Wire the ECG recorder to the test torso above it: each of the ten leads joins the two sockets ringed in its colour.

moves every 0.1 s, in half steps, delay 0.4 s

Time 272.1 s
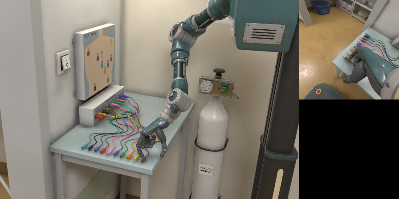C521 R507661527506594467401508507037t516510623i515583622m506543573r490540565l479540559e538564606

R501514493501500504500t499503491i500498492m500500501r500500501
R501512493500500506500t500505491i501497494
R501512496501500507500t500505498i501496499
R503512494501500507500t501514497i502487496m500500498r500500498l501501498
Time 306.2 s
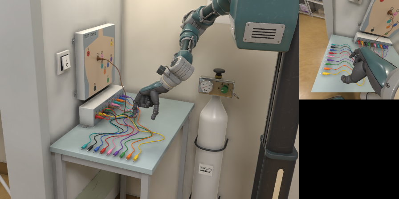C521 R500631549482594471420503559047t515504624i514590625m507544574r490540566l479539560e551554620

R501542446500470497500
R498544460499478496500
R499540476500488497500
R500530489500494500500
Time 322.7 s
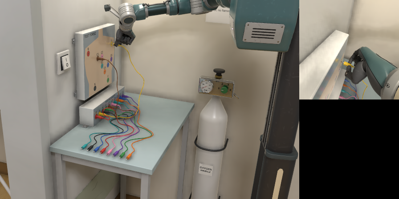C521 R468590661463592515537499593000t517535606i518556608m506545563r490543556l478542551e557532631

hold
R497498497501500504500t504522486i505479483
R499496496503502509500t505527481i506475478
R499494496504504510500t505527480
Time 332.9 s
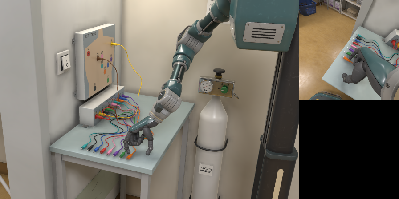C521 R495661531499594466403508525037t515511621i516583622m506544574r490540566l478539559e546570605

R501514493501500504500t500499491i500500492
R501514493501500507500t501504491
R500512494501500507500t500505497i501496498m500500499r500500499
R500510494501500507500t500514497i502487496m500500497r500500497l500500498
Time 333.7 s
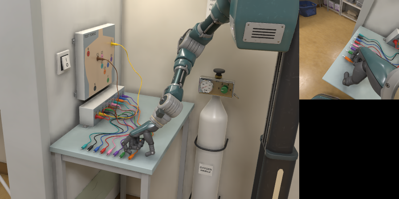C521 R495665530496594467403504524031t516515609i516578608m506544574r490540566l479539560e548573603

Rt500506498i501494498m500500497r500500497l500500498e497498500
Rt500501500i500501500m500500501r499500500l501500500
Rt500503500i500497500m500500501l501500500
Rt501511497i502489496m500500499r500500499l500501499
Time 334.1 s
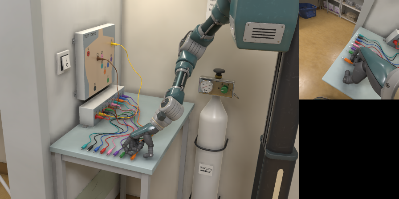C521 R495666530493595468403501524024t516519607i517573607m506543574r490540566l479539560e549575602

Rt501503500i500497500m500500501r500500501l500500501
Rt501505499i501496499m500500499r501500500l500500499
Rt500498502i499505503m500500501r500500501l500500501
Rt500498501
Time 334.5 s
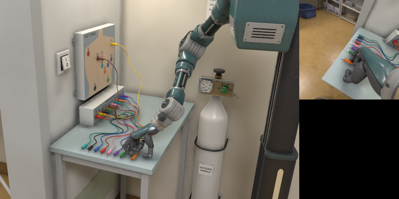C521 R495667530492595469403500524019t516522606i517570607m506544574r490540566l479539559e548575601

hold
hold
hold
R501498496
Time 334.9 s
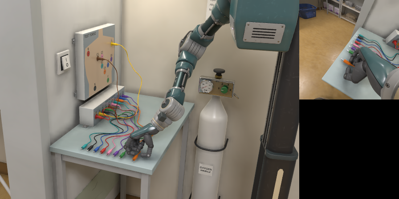C521 R495666530492595469403500524009t517529605i518564606m506544573r490540566l479539559e548575602

R499498493
R500500492500500503500
R500504494
R503508497
R501506499
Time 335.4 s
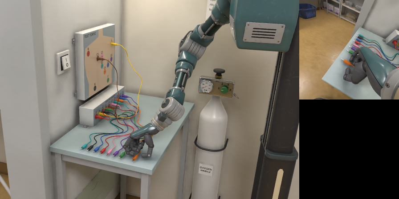C521 R495666530492595469403500524014t517527606i517567608m506543574r490540566l478539560e548575601

R501506499
R501506499
R501506499
R501498499
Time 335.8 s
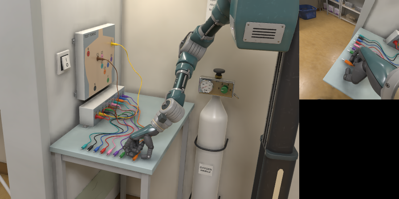C521 R495667529491594469403499524014t517527606i517567608m506543574r490540566l478539560e549576601

Rt500500501
hold
hold
hold
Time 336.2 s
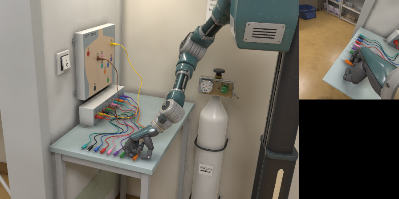C521 R495668529491594468403499524014t517527606i517567608m506543574r490540566l478539560e549576600

hold
Rt500505500i500495500
hold
Ri501495500
Rt500502500i501495500
R501500499i501495500
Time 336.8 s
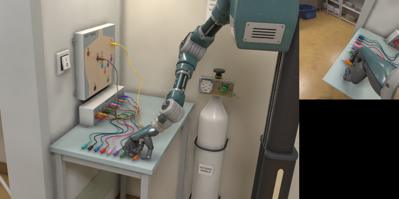C521 R495668529491594469403499524014t517527607i517567608m506543574r490540566l478539560e549576600

Rt500502500i500495500
Rt500503500i500495500
Rt500503500i500495500
Rt500501498i500497498
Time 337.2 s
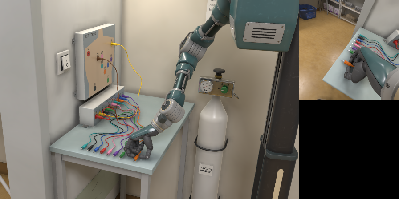C521 R495668529491595469403499524006t517532607i518562608m506543574r490540566l478539560e549576600

Rt501507495i502492494m500500498r500500498l501500498
Rt502513492i503488491m500500497r500500497
Rt502514493i503487492m500500497r500500497l501500497
Rt502514493i503486492m500500497r500500497
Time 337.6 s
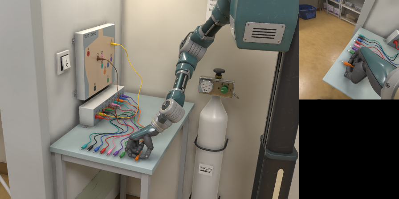C521 R495667529491594469403499524001t517533607i518557609m506543574r490540566l478539560e549576600

Rm500500497r500500497l501500498
Rt501510495i502490494m500500497r500500497l500500498
Rt500506498i501494497m500500497r500500497l500500498
Rm500500497l500500498
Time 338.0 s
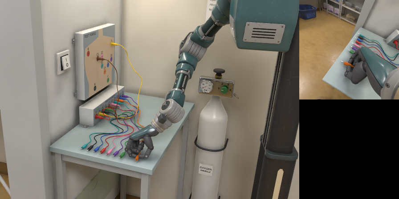C521 R495668529491595469403499524000t518535605i519555607m506543571r490540563l479539557e549576600

Rm500500497r500501497l500501498
Rt501506497m500500497l500501498
R501498499
R501494499t501507497i501493496m500501498r500501499l500501499
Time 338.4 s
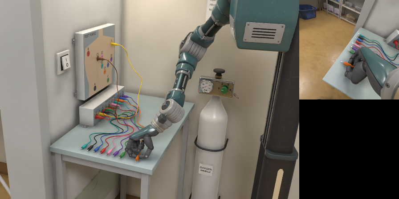C521 R495668529491594469403499524000t518535606i519555608m507544567r490540559l479539554e549576600

R500482500500504500500t501508496l500501499
R496466501500508500500i502492495m500501499r499501499
R489448508499514501500r499501499l500501499
R477436520499522501500r500502499e497478523
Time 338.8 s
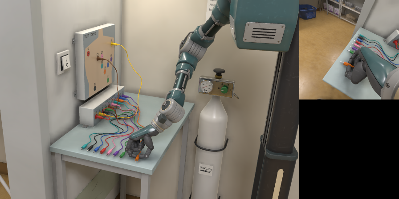C521 R495667529491595469403499524000t517535606i519555608m507544564r490541557l478540552e549576600

R469436534499530501500e497478523
R463442545497536503500e500480520
R465452553497538503500t502509495i501491494
R468460559499538504500
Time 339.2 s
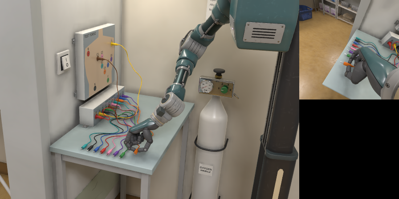C521 R493659530488594469405499531001t517535606i520555608m507545562r490542556l478542551e549574603

R474468562499538504500
R480472565500538503500t501506497i500493496e508488517
R485476568500538503500e510486518
R491478573499538504500e515484521
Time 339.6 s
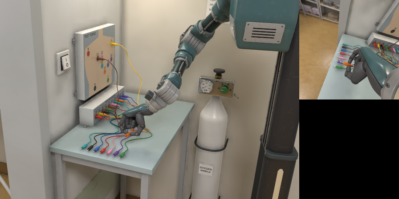C521 R485648540479593471416498554000t518535606i520555608m507545562r490543556l478542551e549570607

R498480578499538504500
R506480581497536503500
R513482582497536503500
R516482585500538503500e527478527
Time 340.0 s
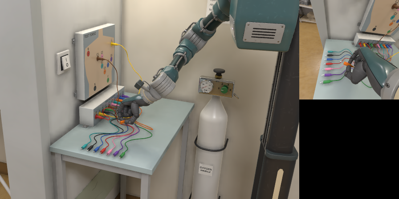C521 R480642555469592478434496575000t518535606i519555608m507545562r490543556l478542551e551568610

R522484588500538503500e524474527
R523482589500538503500e528472529
R527484591497538503500e532472527
R530484591499538504500e532470527
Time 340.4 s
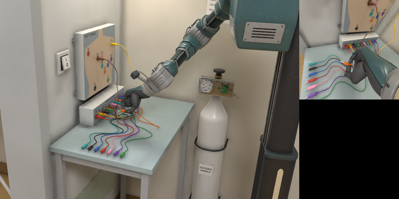C521 R482638573462591485456496590000t518535606i519555608m507545562r490543556l478542551e557565615

R532484592500538503500e531468526
R532482592500538503500e529466524
R527480594499538501500e525464523
R523478592497538503500
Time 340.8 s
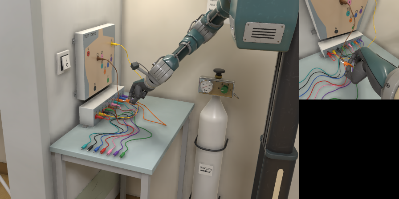C521 R486635592457590495482497598000t518535606i519555608m507545562r490543556l478542551e563559621

R512472589499538504500
R496468588500536503500
R468466582500530503500
R438468569500522500500
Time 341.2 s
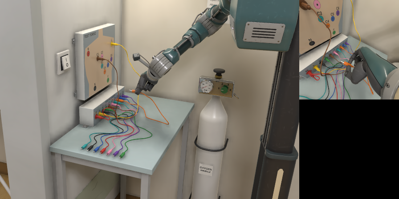C521 R492631612455589507509497600000t518535606i519555608m507545562r490543556l478542551e568553626

R422476554500512500500e453508490
R419484540e449510485
R432492528501502501500t501508497i502492496e455514483
R446494519t501509496i502491495e462512484
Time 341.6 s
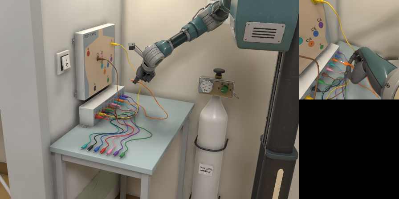C521 R489624631455588517533499595000t518535606i519555608m507545562r490543556l478542551e570548628

R463496514t501511495i502489493
R476496510
R486498503t501512495i501488493
R492498500i502488493
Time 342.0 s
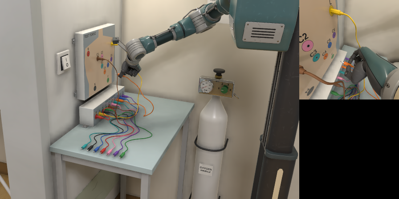C521 R473622639456588518537499593000t518535606i520555608m507545562r490543556l478542551e560550625

Rt501510496i501490494
R500498497t502507496i500492495
hold
hold
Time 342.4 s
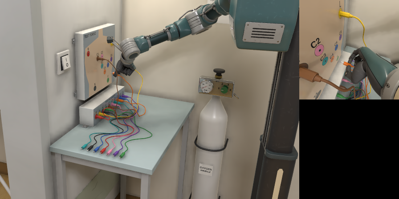C521 R468622641456588518537499593000t517535606i521555608m507545562r490543556l478542551e556552623

hold
hold
hold
hold
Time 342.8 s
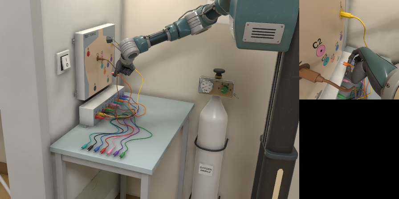C521 R468621641456588519537499593001t518534606i521555608m507545562r490543556l478542551e555552623

R494496503499502496500
R486494506497504491500
R482492507496504490500
R483494505497504491500
R486496506499504493500
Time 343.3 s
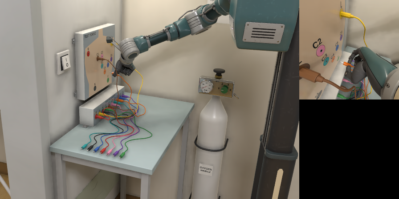C521 R468622641456588519537499593001t518534606i520555608m507545562r490543556l478542551e555552623

R489498503
R491498503
R496500501
R497496500
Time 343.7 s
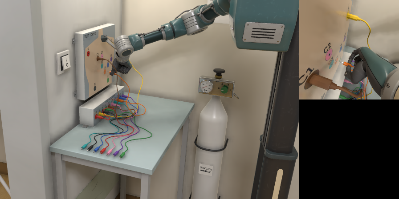C521 R465621643462591517539499592001t518534606i520555608m507545562r490543556l478542551e551552621

hold
R499494496
R497494497t503509496i500491495
R496494499
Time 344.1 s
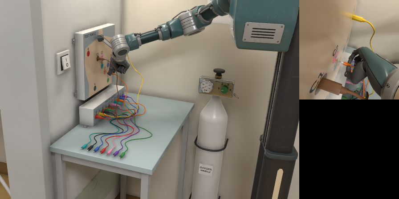C521 R462621644463591518540499592001t518534606i520555608m507545562r490543556l478542551e548553620

R494496500t503510495i501490494
R493498501t503512495
R493500501t503513494i502488493
R493498501t503515493i502486491
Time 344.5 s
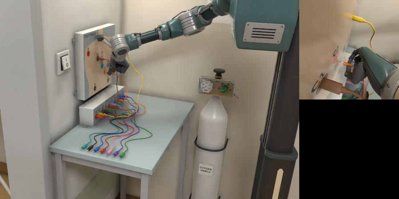C521 R462621644463591518540498592001t518534606i520555608m507545562r490543556l478542551e548553619

R493498501t504516492i502485490
R492496500
hold
hold
